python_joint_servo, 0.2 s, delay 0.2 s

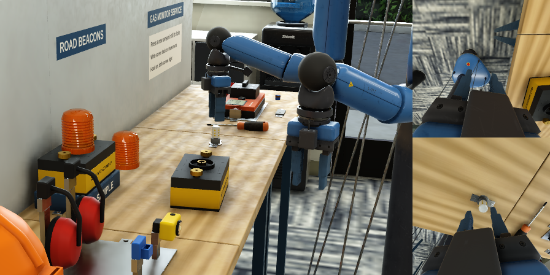R joints 41 -8 115 0 -107 -38, 308 -415 941, 0 1 -100, -5 -100 -1, 42. L joints 9 -6 119 0 -113 36, 379 263 972, -1 0 -100, 71 -71 0, 43. Torso joints 807. Base. Camera 1061 1412 1426, -35 -90 -27, -93 36 3
right.servo_j([0.721, -0.133, 1.999, 0.004, -1.869, -0.669])
right.gripper.move(0.042)
left.servo_j([0.160, -0.111, 2.080, 0.001, -1.974, 0.623])
left.gripper.move(0.043)
torso.move(0.807)
base.move(0.000, 0.000, 0.000)

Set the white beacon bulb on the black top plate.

right.servo_j([0.726, -0.132, 1.998, -0.002, -1.862, -0.694])
left.servo_j([0.159, -0.111, 2.080, 0.000, -1.974, 0.624])
